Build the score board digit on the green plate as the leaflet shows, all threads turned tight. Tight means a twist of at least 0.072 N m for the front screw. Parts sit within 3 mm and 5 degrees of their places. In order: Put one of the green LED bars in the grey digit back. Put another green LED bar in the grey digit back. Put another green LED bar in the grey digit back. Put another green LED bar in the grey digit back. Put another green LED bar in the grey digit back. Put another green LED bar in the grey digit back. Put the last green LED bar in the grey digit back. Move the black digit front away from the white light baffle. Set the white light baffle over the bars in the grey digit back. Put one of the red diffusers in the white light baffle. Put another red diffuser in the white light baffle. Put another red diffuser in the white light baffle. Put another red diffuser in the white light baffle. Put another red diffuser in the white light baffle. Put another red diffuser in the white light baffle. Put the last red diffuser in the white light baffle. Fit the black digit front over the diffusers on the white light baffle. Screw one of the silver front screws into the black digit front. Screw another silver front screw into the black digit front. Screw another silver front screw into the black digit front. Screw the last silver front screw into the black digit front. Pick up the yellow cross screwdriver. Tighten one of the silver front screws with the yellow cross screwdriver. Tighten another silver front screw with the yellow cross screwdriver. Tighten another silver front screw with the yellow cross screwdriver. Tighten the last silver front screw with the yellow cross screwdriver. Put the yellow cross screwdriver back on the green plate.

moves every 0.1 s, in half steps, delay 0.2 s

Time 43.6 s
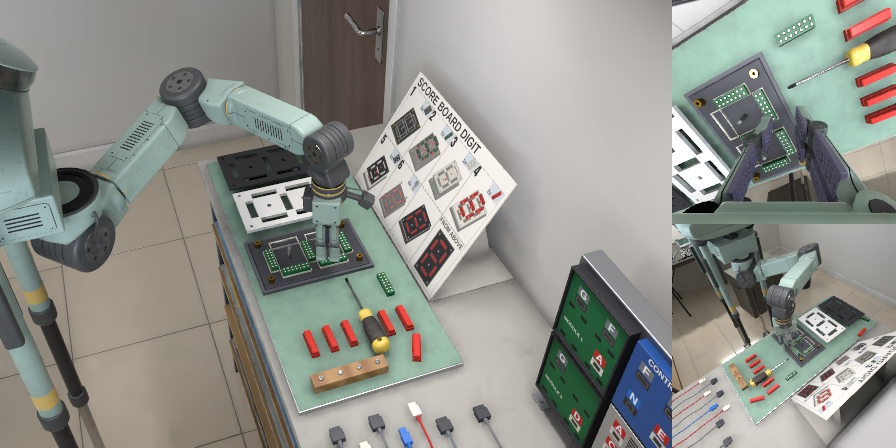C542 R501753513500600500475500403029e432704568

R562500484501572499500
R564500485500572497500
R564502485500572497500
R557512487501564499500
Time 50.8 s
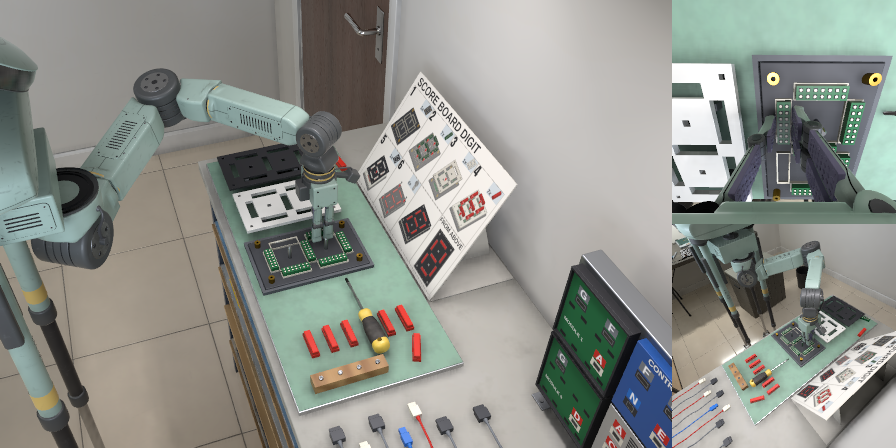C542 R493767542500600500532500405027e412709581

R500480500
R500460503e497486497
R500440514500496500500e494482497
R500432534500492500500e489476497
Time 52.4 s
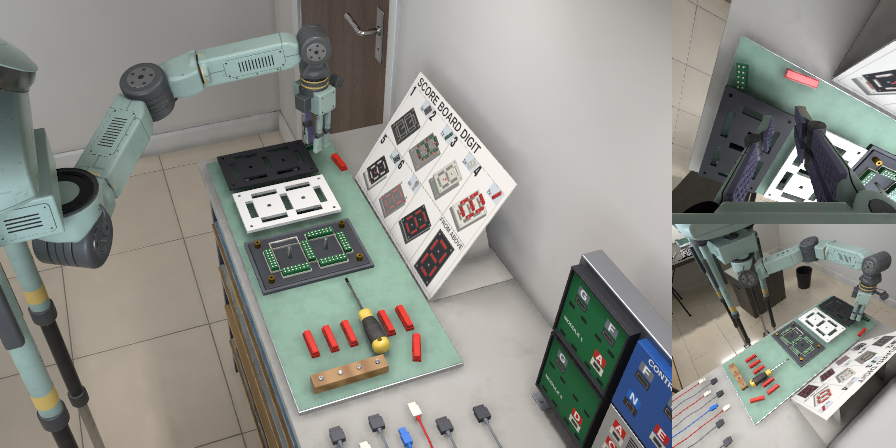C542 R491753611500600499574499433027e407707582

R501528558503488500500
R503532525
R501526507
R501514501503500500500
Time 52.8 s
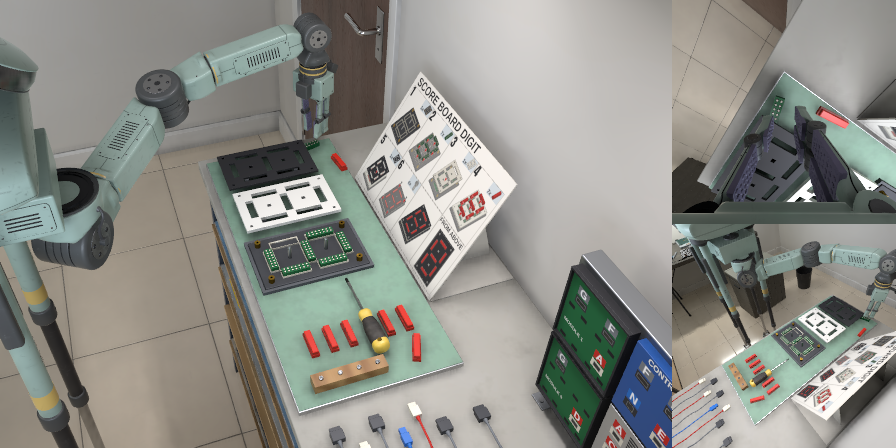C542 R490759625500600499580499440027e412711581

R501506499
R501504499
hold
hold
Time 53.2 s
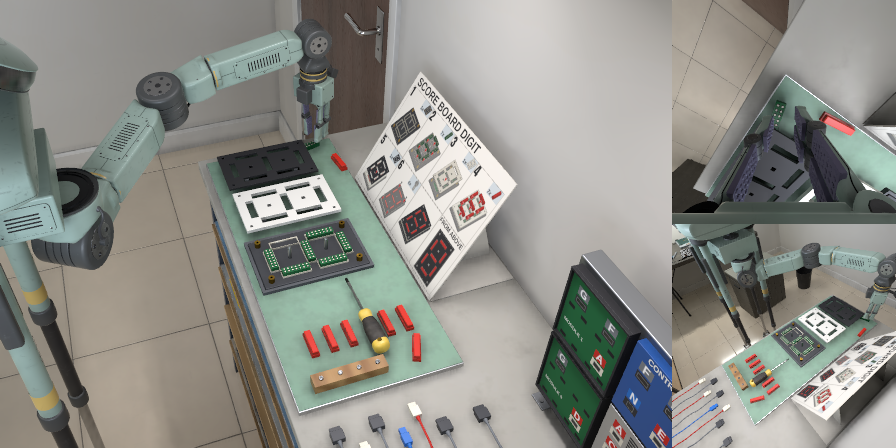C542 R490761625500600500580500440027e412711581

hold
R497500500500510500500
R493502501500522500500
R490502504500532500500
R489506506500538500500
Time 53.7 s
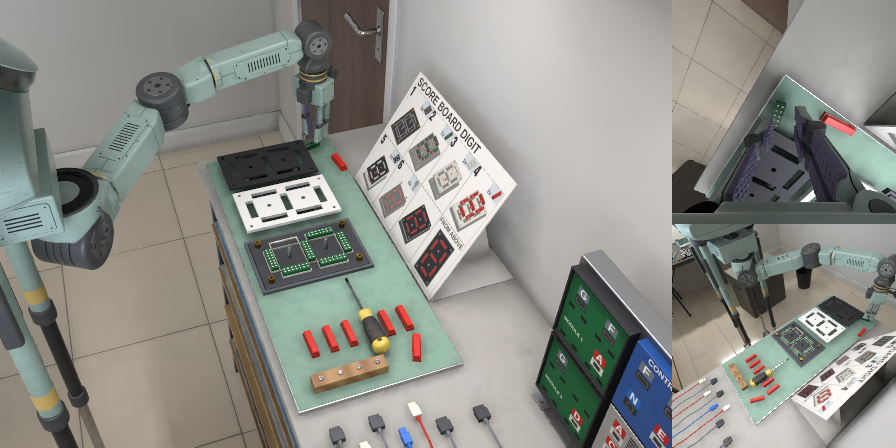C542 R490761625500600500577500437027e411711581

R490514504500534500500
R493524501500524500500
R496534501500514500500
R499538501500506500485
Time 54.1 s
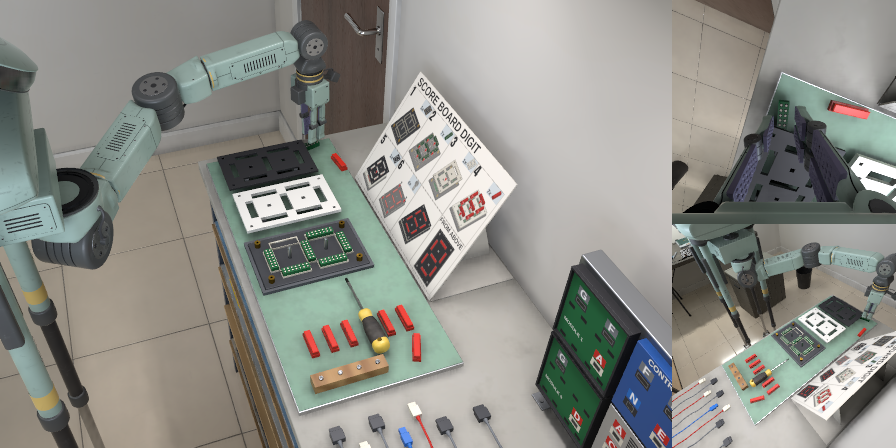C542 R488763626500600500560500420027e409713582

R499526501
hold
R500500500
hold
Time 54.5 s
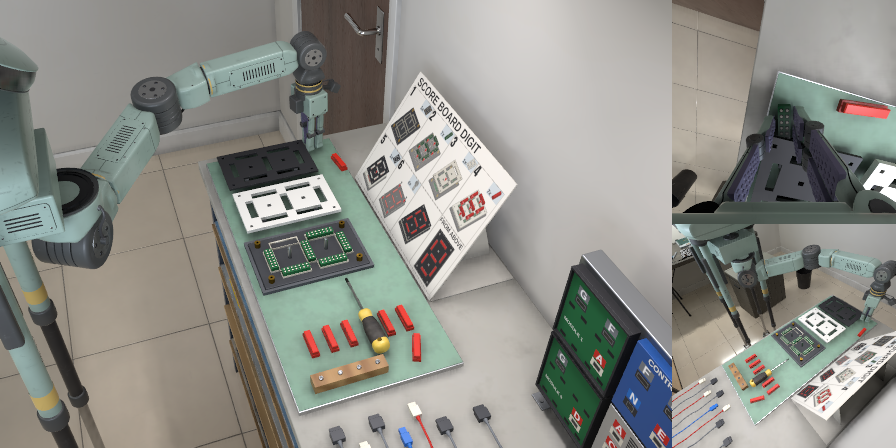C542 R487769626500600500556500417016e408715583

hold
R500500500500500500494
hold
hold
hold
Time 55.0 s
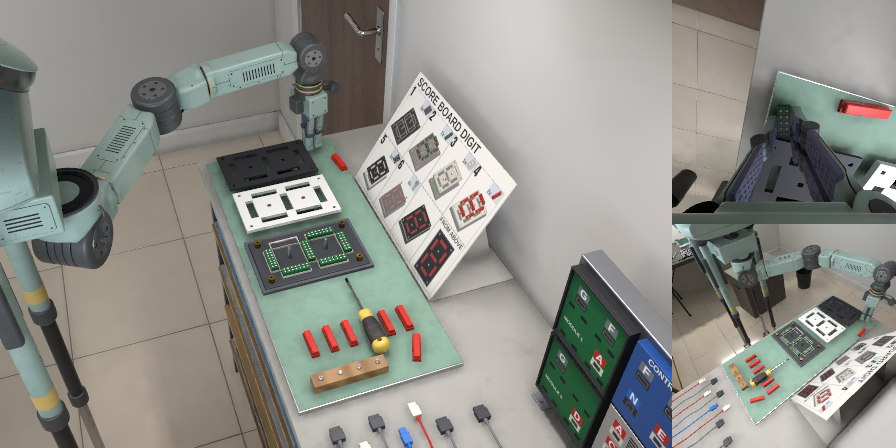C542 R487769626500600500556500417016e408715583

hold
R500482500
R500460497
R499434490
R496422476500502500500
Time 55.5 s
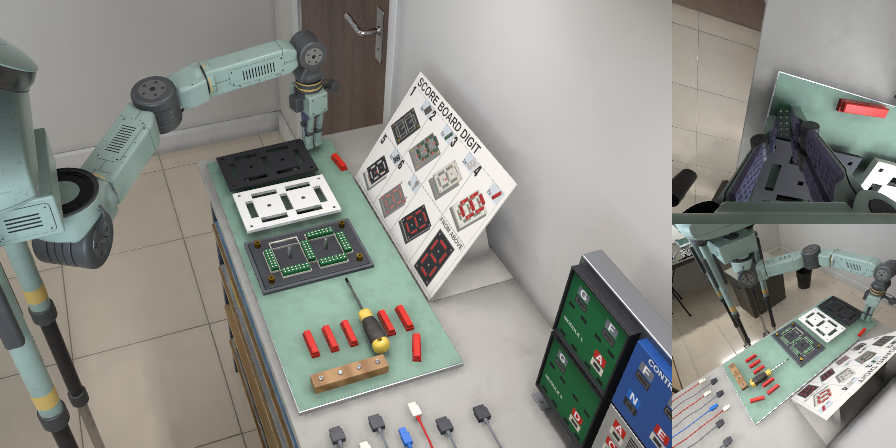C542 R487765626500600500556500417016e408714583

R492440443499504501500
R488470408499508501500
R484492384499510501500
R482498372497512500500
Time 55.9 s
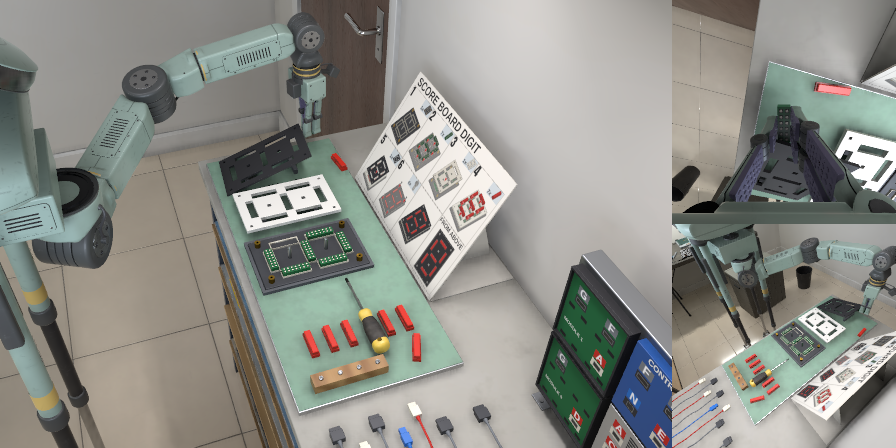C542 R486754614500600501554501416016e402707583

R482500370497512500500e459498507
R482502370499512501500e470500504
R483502368499512501500
R483500371496512501500
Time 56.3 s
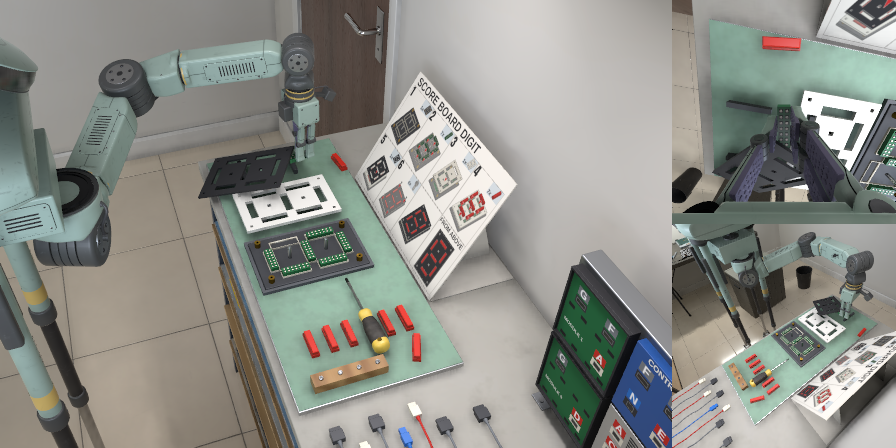C542 R482753588500600501546501411016e392705584

R483500371496510501500
R483500368497510500500
R485500370499512501500
R483504374499512501500
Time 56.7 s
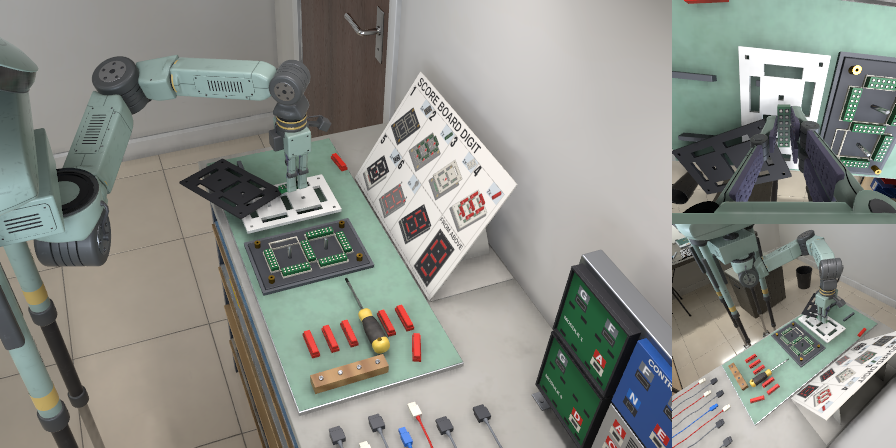C542 R479753561500600501539501408016e392703584

R487520395497510500500
R490536421497506500500
R496544456497504500500
R499542482
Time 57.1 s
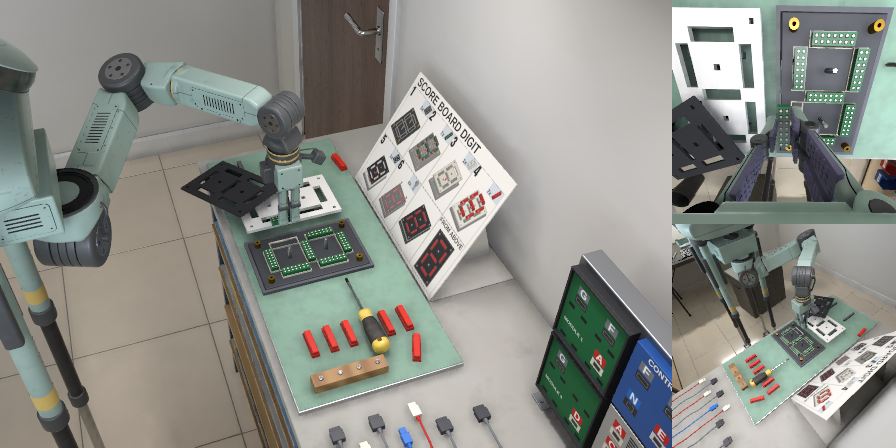C542 R475757539500600501533501406016e397702582

R499530496
R500516500
hold
R500502500
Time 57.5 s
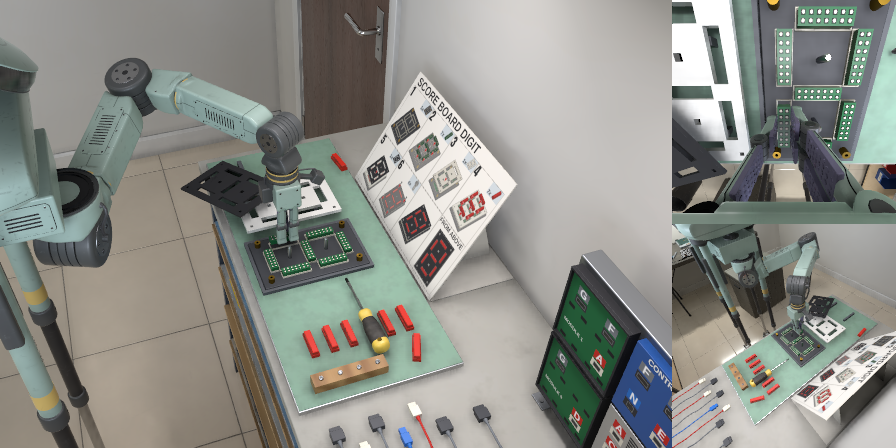C542 R475763536500600500532500405016e398704583

R500502500
hold
hold
R501504501503500494500
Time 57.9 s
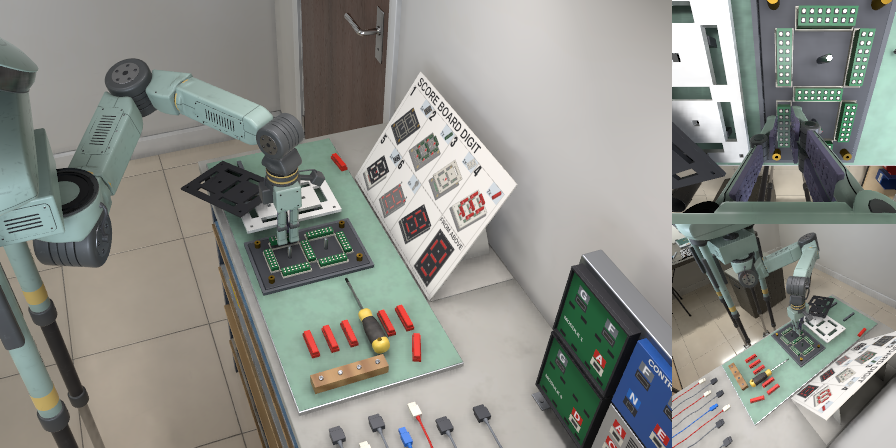C542 R475764536500600500532500405016e398705583

R503508500504498487500
R503510500503498489500
R500508500
R497506500
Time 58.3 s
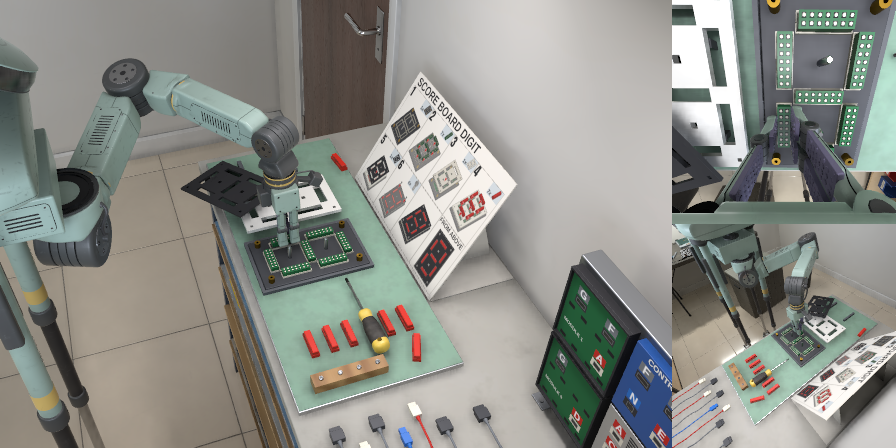C542 R476765537506600502533500405016e396705584

R494504497
R496506499499500507500
R500510500496500513500
R503510500497500511500
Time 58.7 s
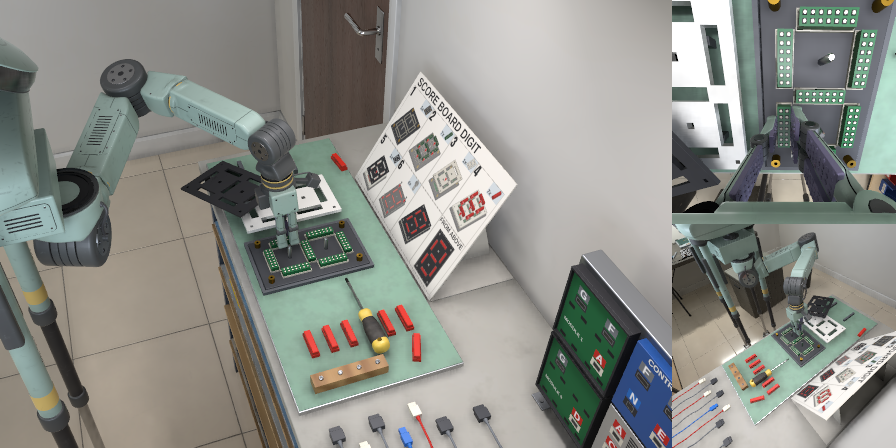C542 R475766536505600502533500405016e396705584

R500508500
hold
hold
R500508500499502501510
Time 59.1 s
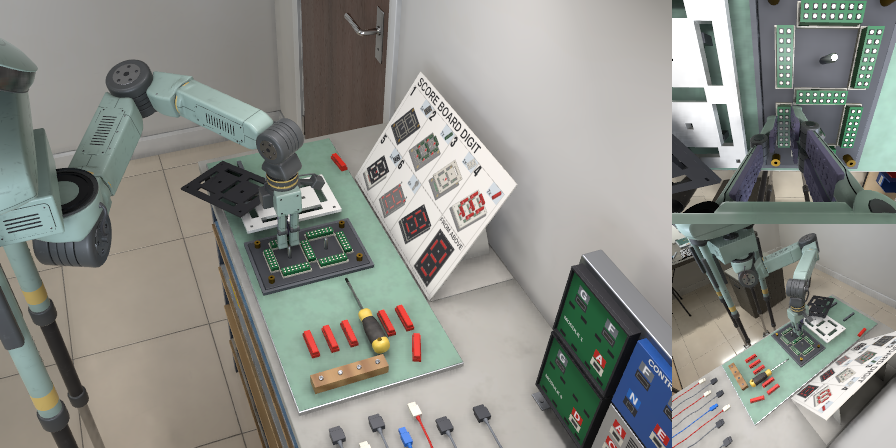C542 R475766536501600500533500405016e398705583

hold
hold
hold
hold
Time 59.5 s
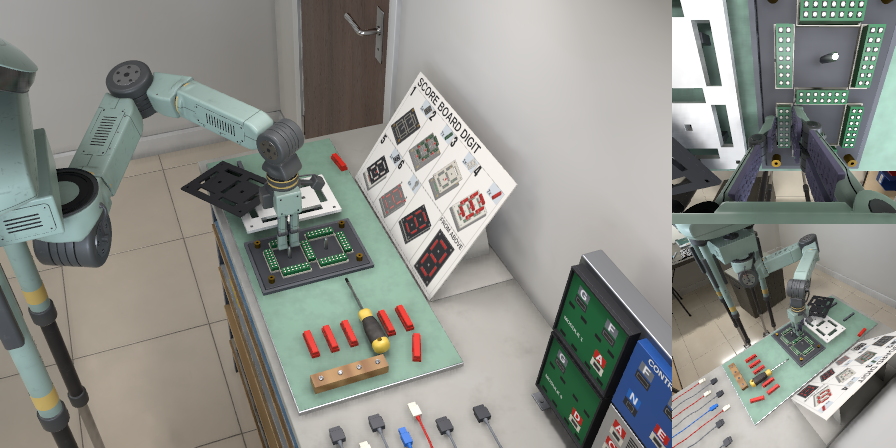C542 R475767536500600500532500405026e398706583

hold
R500490500
R500476500
R497454503500498500500
R496434507500496500500
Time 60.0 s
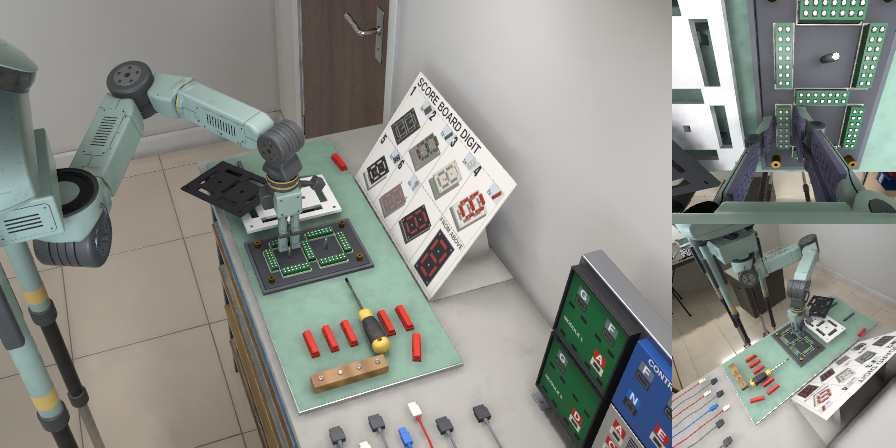C542 R475766536500600500532500405026e398705583

R486432525499490499540
R470452549494482494540e435498508
R454478573493472493540e405518514
R444494591492466491540
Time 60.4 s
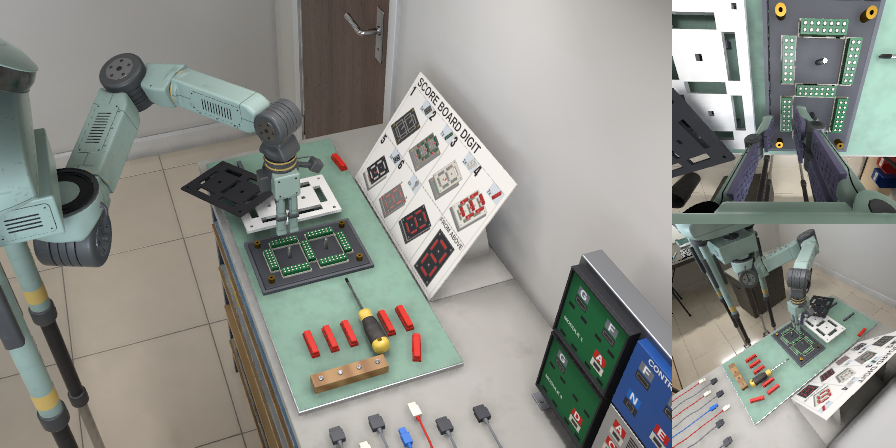C542 R473754540501600499537499407028e390701583

R439500595490464490540
R439500598490464490540
R445506590493466490540
R455518572494472494540
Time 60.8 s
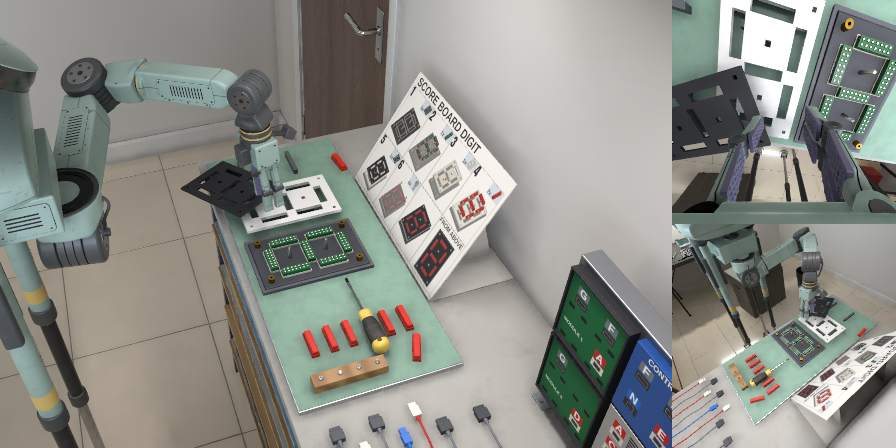C542 R461752559510599493558489419061e366707584

R470528546496482496532
R486532525499490499500
R494526508
R499518501
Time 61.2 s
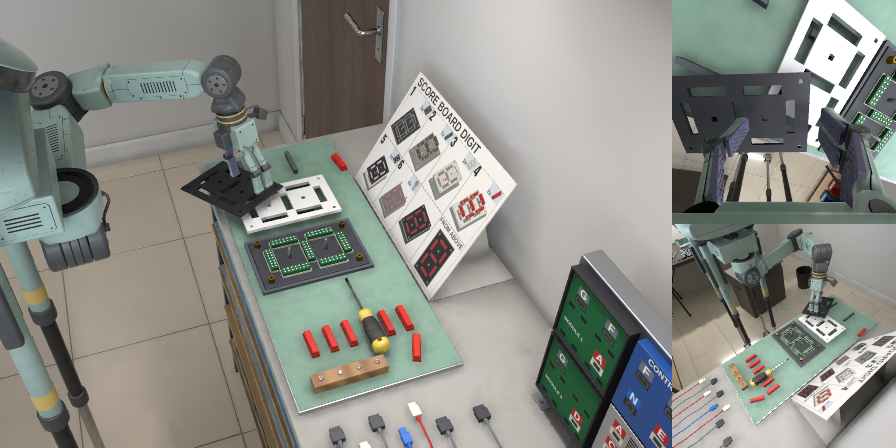C542 R453756572516598491570482431096e354713582

R500510500
hold
hold
hold
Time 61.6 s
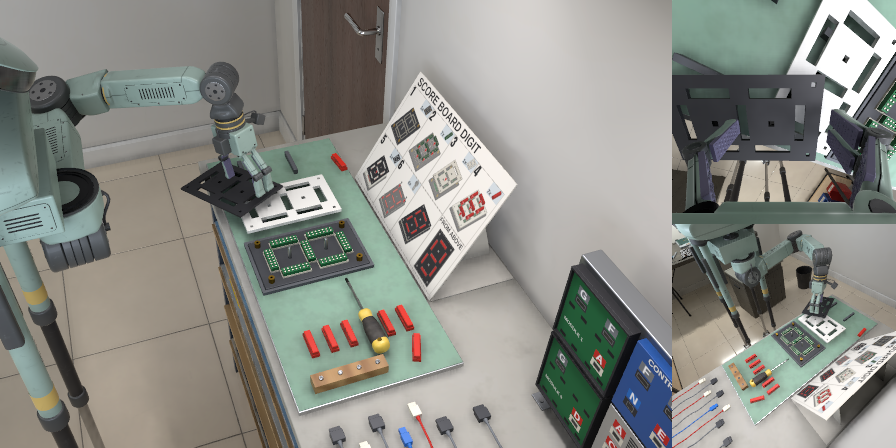C542 R453759573516598492571483432106e354714582

R500504497499500499500
R501510496499498496500
R501514496
R500516497
R501518499
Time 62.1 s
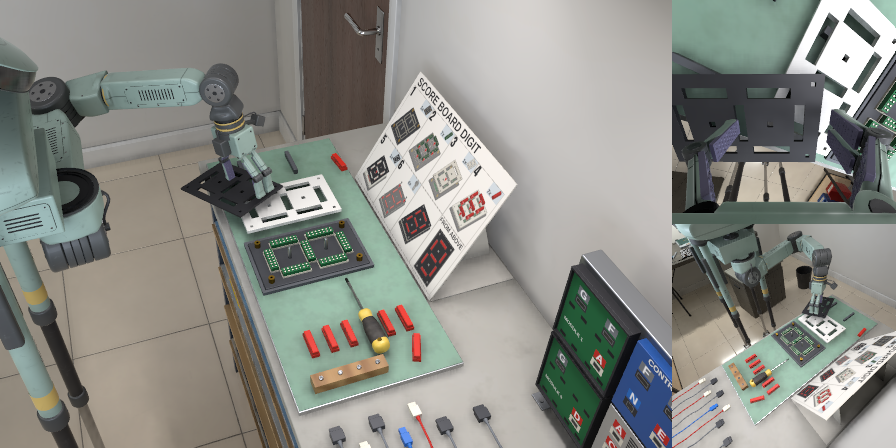C542 R453761572517598491571481432106e353715582

R503516500
R504512499
R501508499
R501506499
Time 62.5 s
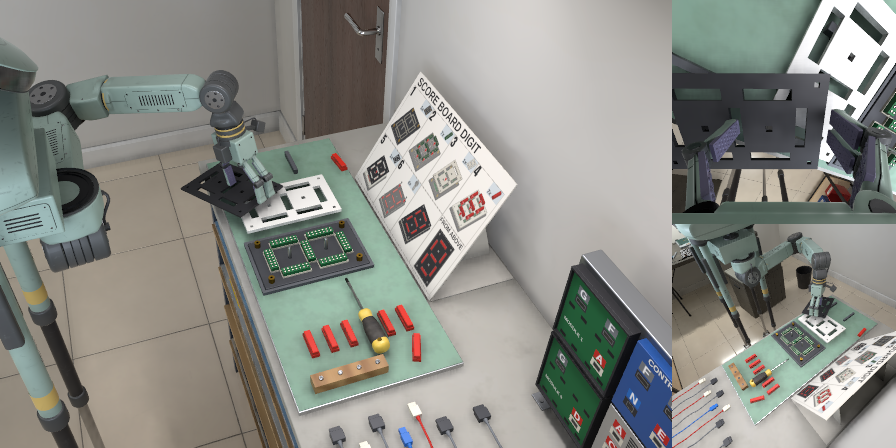C542 R453764572517598491571481432106e353717583

R500504500
R500504500
hold
hold
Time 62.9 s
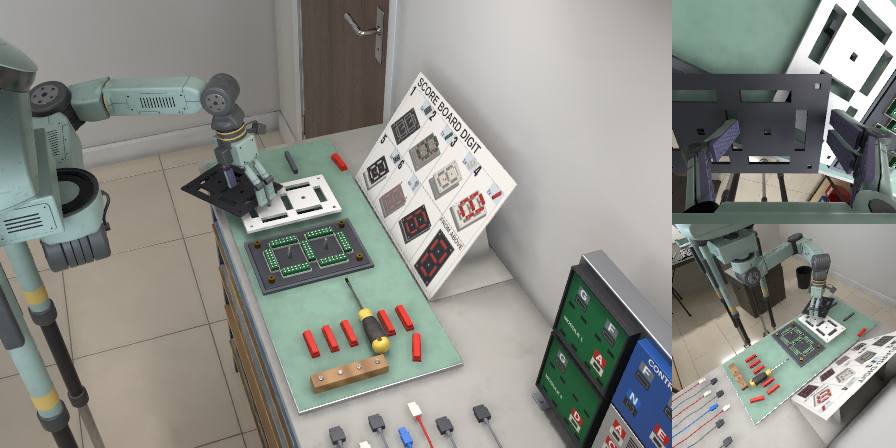C542 R454765572517598491571481432106e353717583

hold
R500500500500500500490
hold
hold
hold
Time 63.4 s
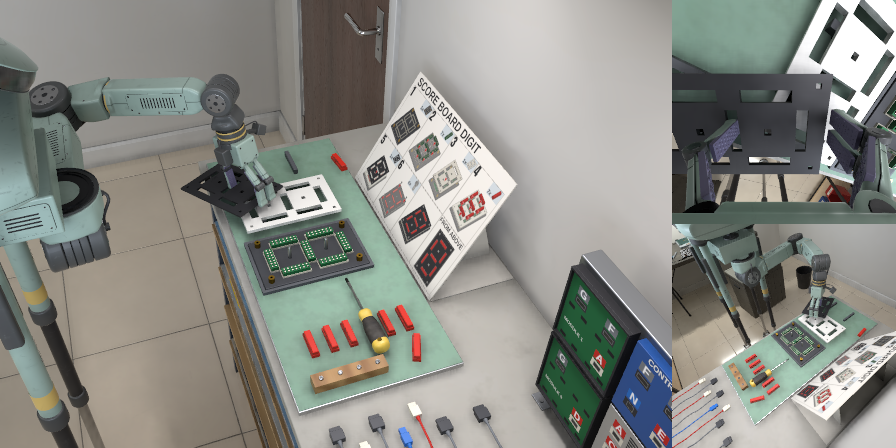C542 R453765572517598491571481432104e353717583

hold
R500500500500500500494
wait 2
R500494500
R499488501
R501482504501498504500
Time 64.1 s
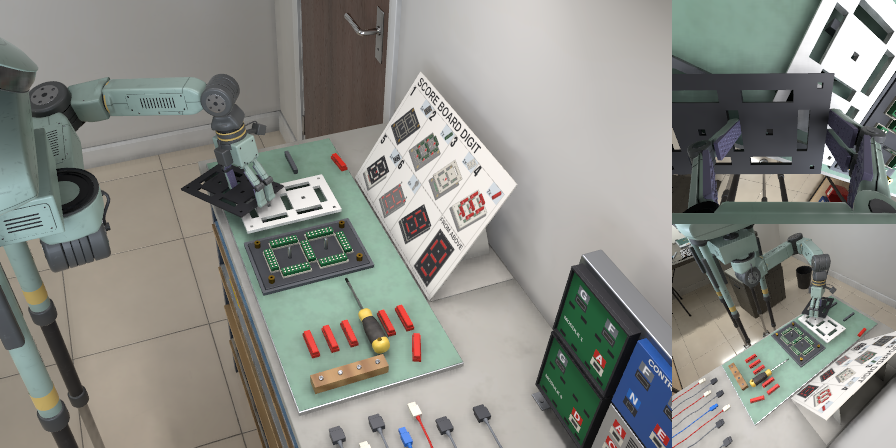C542 R453765572517598491571481432101e353717583

R507484510506494511500
R520492517511488520500
R529500524514480526500
R534504534510468521500
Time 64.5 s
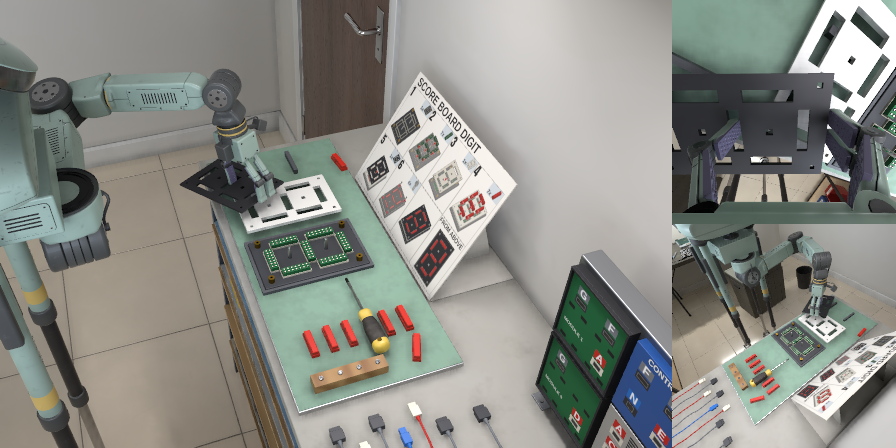C542 R454762573512599494574487434101e359711583

R533502546506458511500
R529500553503454503500
R528500557500454500500
R530500560500452500500
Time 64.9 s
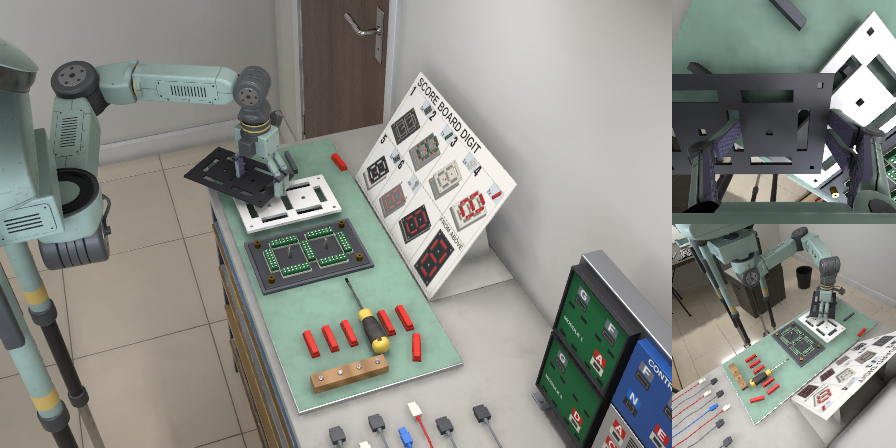C542 R461763581500600501589500454101e372705584

R532500561501452499500
R532498561503450500500e535502502
R528498560503452500500
R525500560500452500500
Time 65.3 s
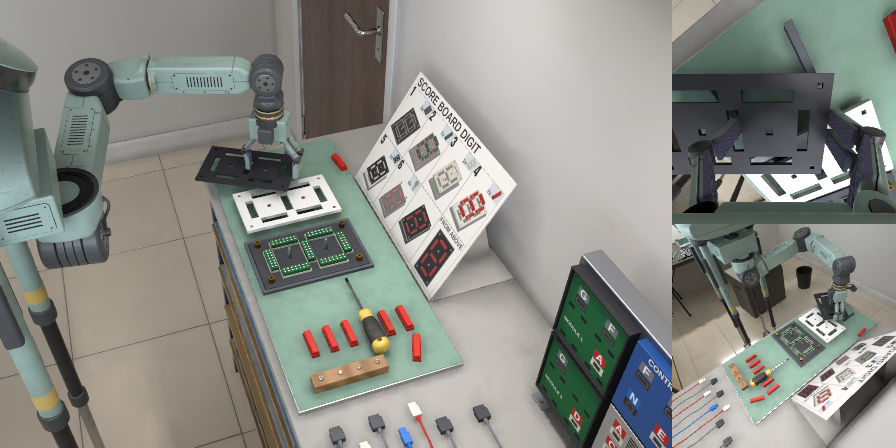C542 R468763594500600500599500488101e379705585

R523500558501454499500
R518506547503464500500
R512512536503474500500
R507524518500484500500
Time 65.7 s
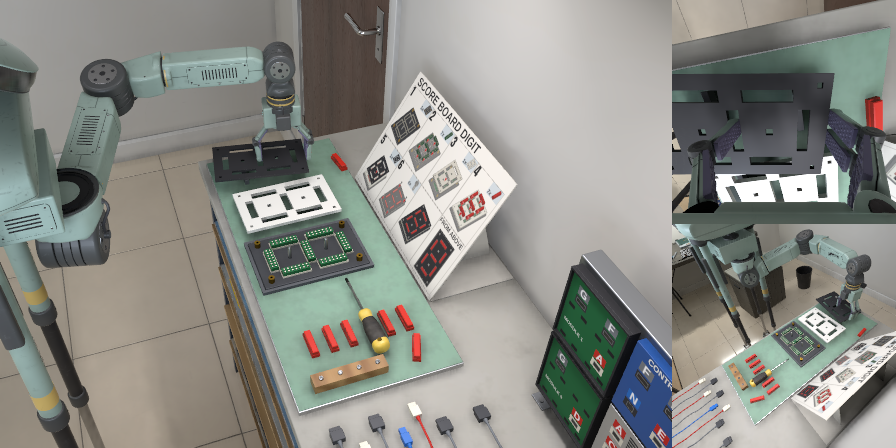C542 R473763606500600500598500522101e386706585

R503532506
R500528500
R499514499
R499504499
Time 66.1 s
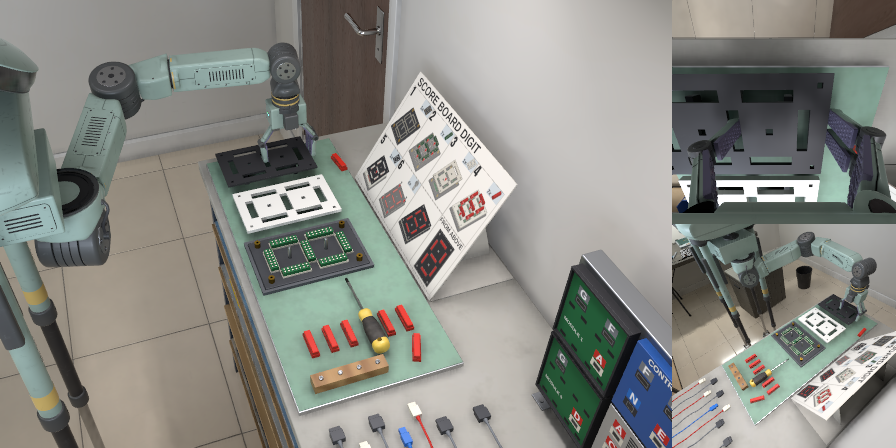C542 R474769610500600501595500532101e387709585

hold
hold
R500502500500500500510
hold
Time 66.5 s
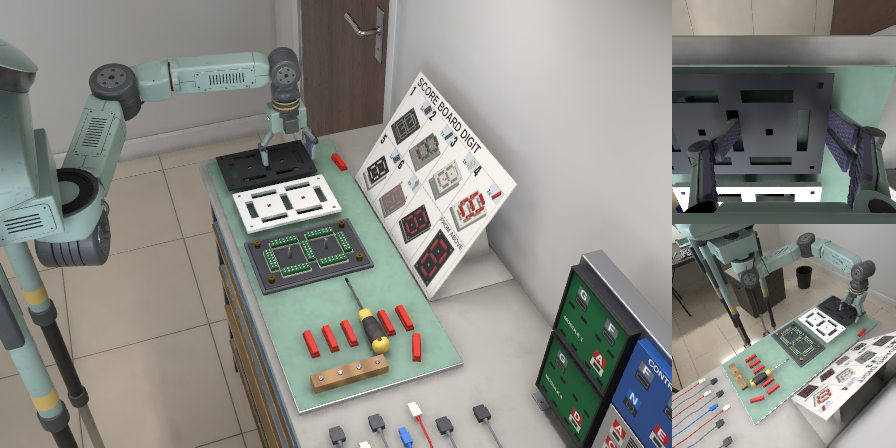C542 R474769609500600501595500531101e387709586

R501502501
hold
hold
R501500499500500500492
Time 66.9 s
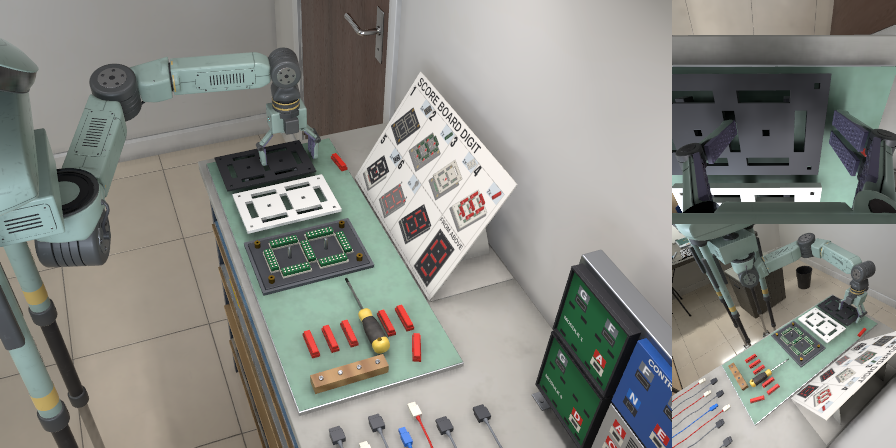C542 R474770610500600501595500532111e387709586

hold
hold
hold
hold
hold
